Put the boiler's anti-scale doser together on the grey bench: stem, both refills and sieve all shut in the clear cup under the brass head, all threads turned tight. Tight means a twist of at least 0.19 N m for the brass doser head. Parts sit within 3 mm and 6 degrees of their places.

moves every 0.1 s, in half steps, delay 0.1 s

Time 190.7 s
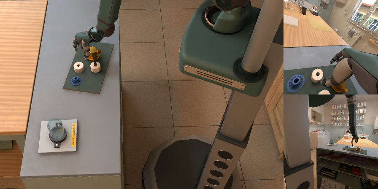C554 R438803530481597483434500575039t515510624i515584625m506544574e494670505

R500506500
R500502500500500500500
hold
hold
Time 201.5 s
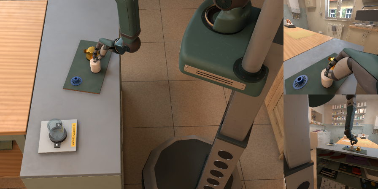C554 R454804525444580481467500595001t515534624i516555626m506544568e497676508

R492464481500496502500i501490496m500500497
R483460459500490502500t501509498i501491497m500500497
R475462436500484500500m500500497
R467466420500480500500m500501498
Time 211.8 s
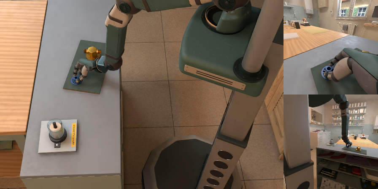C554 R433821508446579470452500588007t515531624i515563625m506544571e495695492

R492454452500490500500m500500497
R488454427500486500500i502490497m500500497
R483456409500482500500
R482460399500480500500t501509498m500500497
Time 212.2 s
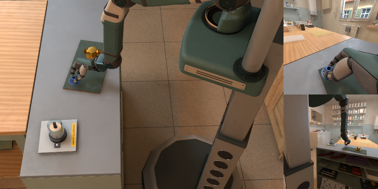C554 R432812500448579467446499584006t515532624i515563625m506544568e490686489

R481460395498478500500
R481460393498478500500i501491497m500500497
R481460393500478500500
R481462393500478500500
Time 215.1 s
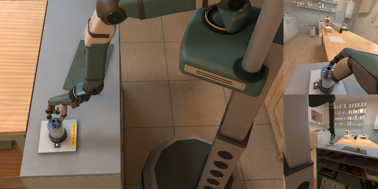C554 R422797435474584452412499547007t515532624i516563625m506545563e484669452

R498506494
R498506496
R500506500498502500500
R502510504490508505500t502509498
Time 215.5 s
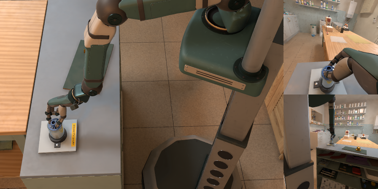C554 R422798434475585453411500546007t515532624i516563625m506545563e484671452

R504512506485512509500
R506514505487512509500
R504512504490508505500
R502508502
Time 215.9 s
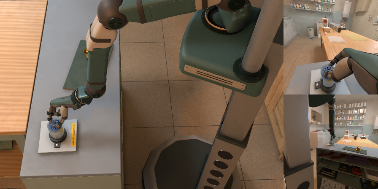C554 R422801435468579448415499552007t516532624i516563625m506545563e484675452

hold
hold
hold
Rt501504499i501495499
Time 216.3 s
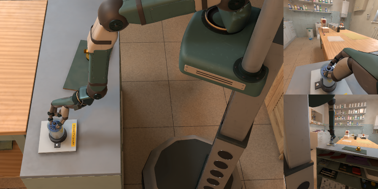C554 R422802435467578447415500553007t516532624i516564625m506545563e485677452

Rt499500500i500499500
Rt500498500i500502500
Rt500496500i500503500
hold
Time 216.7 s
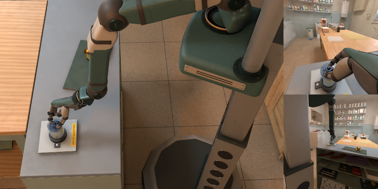C554 R422802435467578447415500553009t516531624i515565625m506545563e485677452

Ri500502500
Ri500499500
Ri500499500
R502488506t500497501
R505468514502502500500t500496501
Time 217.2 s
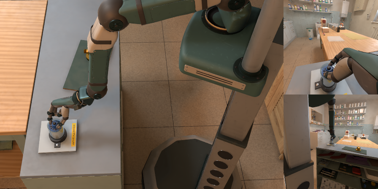C554 R422802435467578447415500553010t516530624i516567625m506545563e485677452

R513462539502506500500t500496500m500500501
R524472574504512498500t500498500i500501500m500499505
R532488600504516498500t499499500m500498507
R535500610504518496500m500499507
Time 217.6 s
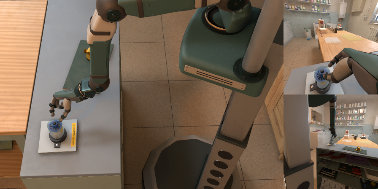C554 R425795443465579450418499557014t516526624i516566625m506544564e483669457

R535506610504520496500m500500505
R535508610504520496500m500501504
R535508610504520498500m500500502
R535508612504520498500m500500502
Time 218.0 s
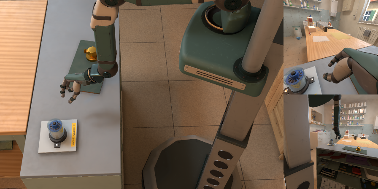C554 R432796466461581457426500568015t515526625i516567625m507543572e483667470

R535508612504522496500
R535508612504522496500
R537508613504522496500
R537508613504522496500
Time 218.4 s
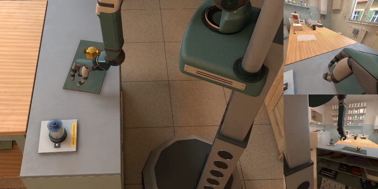C554 R439798488457583465437500578015t515526625i516567625m507543574e486668485

R537508611504522496500
R535508612504522496500m500500501
R535508612504520496500
R535506614504520494500
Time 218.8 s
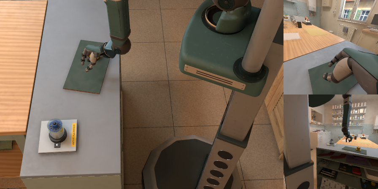C554 R446800511455585474450500587015t515526625i516567625m507543574e491669499

R537506613502520494500
R537506613502520496500
R536506603502518496500
R531506590502514496500
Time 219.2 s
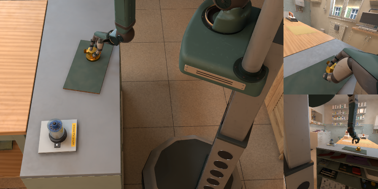C554 R453801534455587482463500593015t515526625i516567625m507543574e499669512

R524504568502510498500
R518502547502508498500
R510502527
R505500514
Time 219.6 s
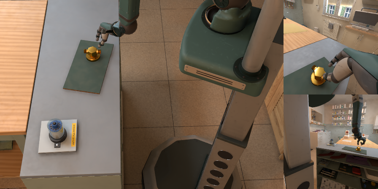C554 R457802548455588486471500596015t515526625i516567625m507543574e504671519

R502500506
hold
hold
hold
R496506498t500489500i499512500
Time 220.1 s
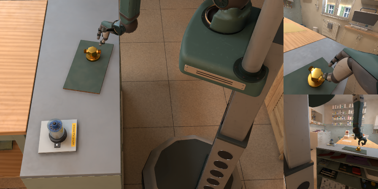C554 R458802550455588487472500596015t515526625i516567625m507543574e505671520

R488516495500498500500t500488500
R469536488500494500500i500511500
R456550481500492500500
R463550483500494500500
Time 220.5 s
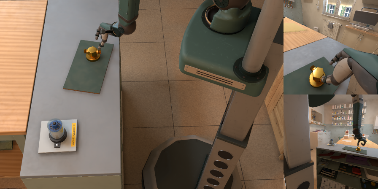C554 R455806549456588486470500595030t515515625i515579626m507543574e504675518

R475538490500496500500
R488522495
R494512498
hold
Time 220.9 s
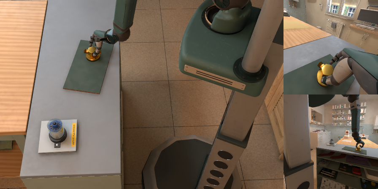C554 R449814546456588484466500594033t515514625i515580626m507543574e503684514

hold
hold
Rt500508500i500494500
Rt500512500i500488500
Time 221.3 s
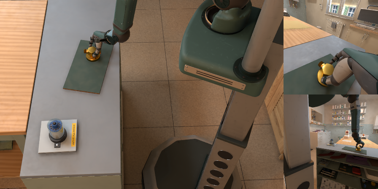C554 R449815546456588484466500594033t515514625i515580626m507543574e504685514

Rt500504500i500491500
R500498500t500507499i500495499m500500499
Rt501517496i501488497m500500497
R500500500t503529491i503477492
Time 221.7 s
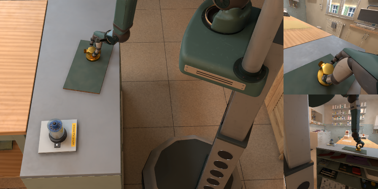C554 R449815546456588484466500594023t515520625i515571625m507543574e504685514

R500496500t503529491i503475492m500500497
R500482496500498500500t503532490i504471490m500500497
R497468488m500500497
R489460465500494500500m500500497
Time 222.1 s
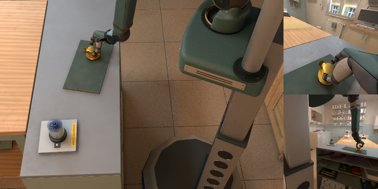C554 R449813546456588484466500594019t515523624i515571625m507543570e503684514

R485458439500488500500m500500497
R479462415500484500500
R474466404500480500500t503530490i504472490m500500497
R474472398500480500500
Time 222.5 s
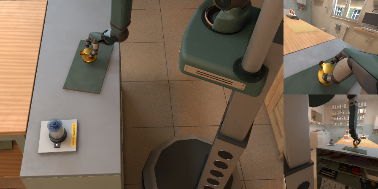C554 R446805533458588480458500591019t515523624i515571625m507543567e498675510

R472474396500478500500t503529491i504473491m500500497
R472474396500478500500
R472472396500478500500
R472472396498478500500m500501499
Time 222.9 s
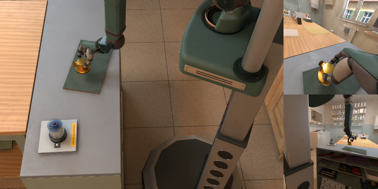C554 R441800512461589474444500583019t515523624i517571625m507543564e491668500

R473474394498478500500
R473474394498478500500
R474474396500478500500
R472472396500478500500
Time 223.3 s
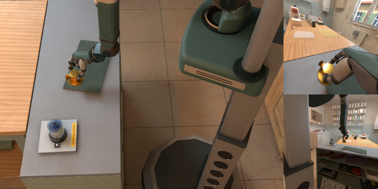C554 R435795491466589468432500573020t514523624i517571625m507544563e486663487

R474472396500478500500
R474472396498478500500t505529490i503472490m500501500
R473474394498478500500
R471472394500478502500
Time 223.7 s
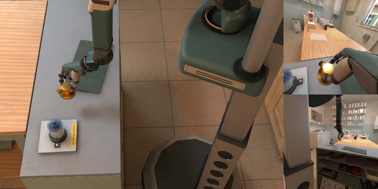C554 R430790470472589463421500562020t515523624i518571625m507545563e484658474

R474474396500478502500t504530490i501471490
R474474396498480500500
R476476398498480500500
R479484409500482500500i505473491
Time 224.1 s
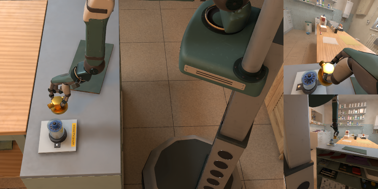C554 R425785449477588459413500549020t516523624i514571625m507545563e483654461

R482496427500486500500t503528491i504474492
R490508455t502526492i504475493
R496514478498496500500i504476493
R502510494t502525493
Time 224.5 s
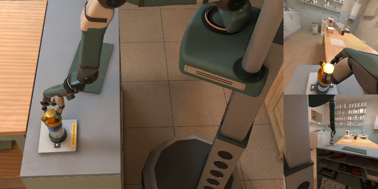C554 R422785436481588457409500542020t516523624i514571625m507545563e484655453

R500504500t502524493i504477493
hold
hold
Ri504476493
